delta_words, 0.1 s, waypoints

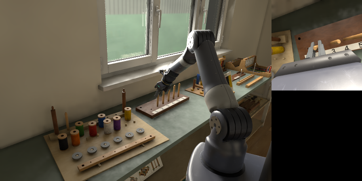R 149 535 1222, -34 87 36, 73 0 69, 12. Base. Camera 649, 0 38 92, 100 -1 0

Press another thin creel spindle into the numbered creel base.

R down 19 close 12 B500500500
